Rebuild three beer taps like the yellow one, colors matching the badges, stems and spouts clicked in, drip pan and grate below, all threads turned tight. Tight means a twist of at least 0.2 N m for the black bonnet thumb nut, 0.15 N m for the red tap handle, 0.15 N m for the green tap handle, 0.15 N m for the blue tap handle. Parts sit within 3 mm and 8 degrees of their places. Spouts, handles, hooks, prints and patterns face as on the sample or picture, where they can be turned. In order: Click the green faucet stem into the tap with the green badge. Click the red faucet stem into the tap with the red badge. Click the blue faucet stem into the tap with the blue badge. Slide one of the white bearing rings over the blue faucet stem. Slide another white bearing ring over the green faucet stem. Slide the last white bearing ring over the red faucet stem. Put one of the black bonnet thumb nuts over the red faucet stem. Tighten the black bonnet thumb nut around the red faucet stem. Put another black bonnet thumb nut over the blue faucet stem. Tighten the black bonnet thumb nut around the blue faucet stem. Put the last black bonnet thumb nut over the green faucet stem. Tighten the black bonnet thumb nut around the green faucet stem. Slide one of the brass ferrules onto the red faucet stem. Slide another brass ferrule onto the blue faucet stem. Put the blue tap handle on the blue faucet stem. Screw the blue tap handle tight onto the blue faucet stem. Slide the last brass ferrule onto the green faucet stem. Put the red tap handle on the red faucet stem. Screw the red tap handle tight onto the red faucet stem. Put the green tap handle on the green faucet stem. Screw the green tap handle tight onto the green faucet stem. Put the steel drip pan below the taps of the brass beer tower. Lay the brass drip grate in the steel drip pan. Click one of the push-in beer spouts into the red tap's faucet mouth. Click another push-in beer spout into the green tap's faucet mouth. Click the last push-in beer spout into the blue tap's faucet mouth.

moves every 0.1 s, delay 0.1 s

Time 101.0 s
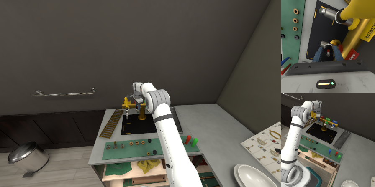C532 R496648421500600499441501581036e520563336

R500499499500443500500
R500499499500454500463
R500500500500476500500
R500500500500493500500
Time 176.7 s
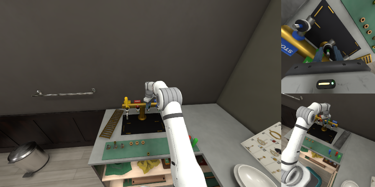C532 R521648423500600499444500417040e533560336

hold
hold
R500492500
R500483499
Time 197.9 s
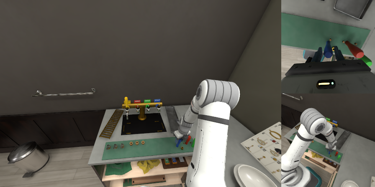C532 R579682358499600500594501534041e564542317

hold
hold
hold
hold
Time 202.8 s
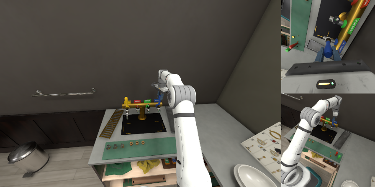C532 R547623425500600499459501591026e545555333

R500501500500559500500
R500501500500559500500
R501501500500559500500
R501501500500559499500
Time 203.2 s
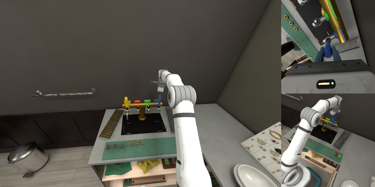C532 R547623425499600499552501585026e545556333

R501502500500559499500
R501502499500559499500
R501502499500559500500
R501502499499559500500
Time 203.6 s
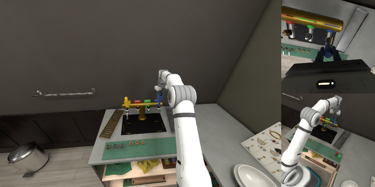C532 R547623425499600500596501527026e545555333

R500502499499559499500
R500502499499559499500
R501502499499559500500
R500502499499560500500
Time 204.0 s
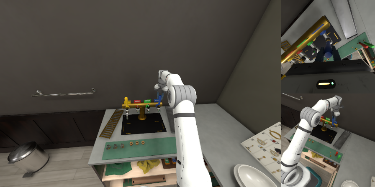C532 R547623425500600500583500445026e545555333

R500502499499560500500
R500502499499559500500
R500502499499559500500
R500502499499559500500
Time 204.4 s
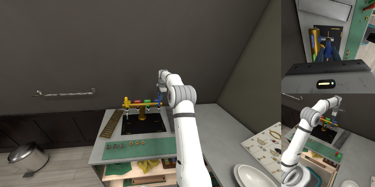C532 R547623425500600500501500400026e545555333

R500501499500559500500
R500501499500559500500
R500501499500559501500
R500501499500555501500
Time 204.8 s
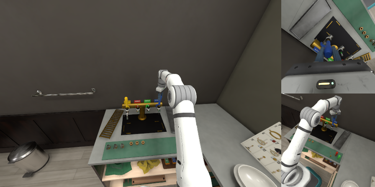C532 R547623425500600500424500434026e545555333

R499501500500535500500
hold
R500501500500502501500
hold
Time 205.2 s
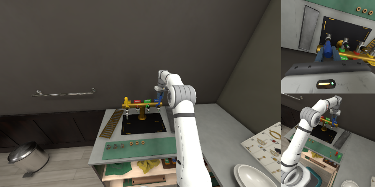C532 R547623425501600499408500461026e544555333

hold
R500500500500500500500
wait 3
R500500500500500500510
R500500500500500500508
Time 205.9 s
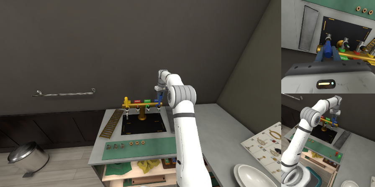C532 R547623425500600499408500461026e545555333

hold
hold
R500499500500498500500
R500500500500480501500
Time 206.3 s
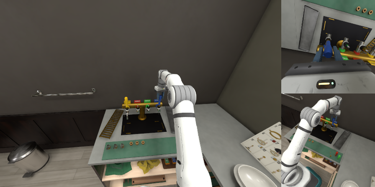C532 R547623425500600499408500461034e545555333

R500501499500457501500
R500501499500445500500
R500500500500442500500
R499500500500441500500
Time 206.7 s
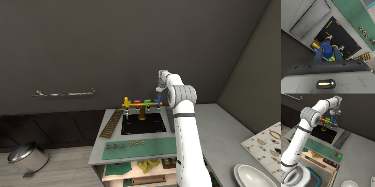C532 R547624425500600499448499415034e545555333

R500499500500441500500
R500499499500442500500
R500499500500442500500
R500500500500442500500
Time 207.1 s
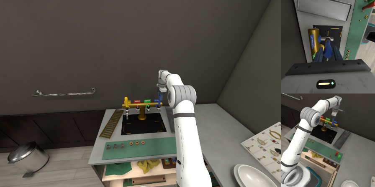C532 R547624425500600499531499405034e545555333

R500500500500441500500
R500499499500441500500
R500499500500442500500
R500500500500442500500
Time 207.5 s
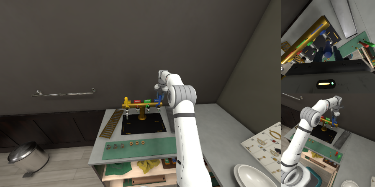C532 R547623425500600499596500472034e545555333

R500500500500442500500
R500500500500442500500
R500499500500441500500
R500500500500441500500
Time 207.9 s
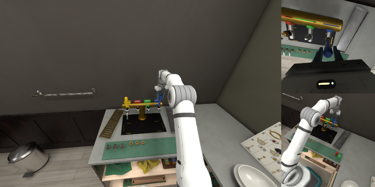C532 R547624425500600499590500545034e545555333

R500499499500442500500
R500499499500442500500
R500499500500441500500
R500500500500441500500
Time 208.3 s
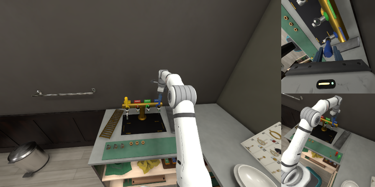C532 R547623425500600499524501597034e545555333

R500500500500442500500
R500499500500442500500
R500499500500442500500
R500500500500441500500
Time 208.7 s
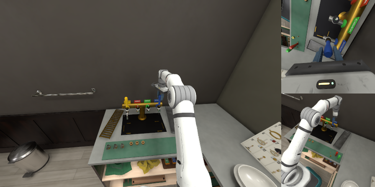C532 R547623425500600499442501582034e545556334

R500500499501443500466
R500500499501461500500
R500499499500484500500
R500500500
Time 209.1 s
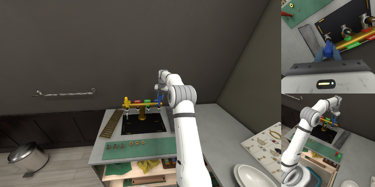C532 R547623425500600500404500528027e545555333

hold
hold
R500500500500524500500
R500500500500548500500
R500500500500557500500
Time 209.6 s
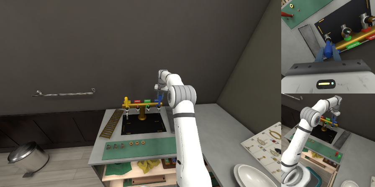C532 R547623425500600499408500540026e545555333

R500500500500558500500
R500500500500559500500
R500500500500559500500
R501500500500558500500
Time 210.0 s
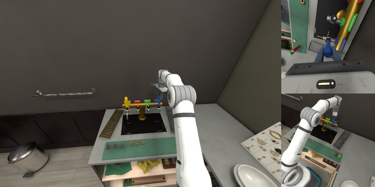C532 R547623425500600499470501595026e545555333

R501500500500558500500
R501500499500559500500
R501500499500559500500
R501500499500558500500
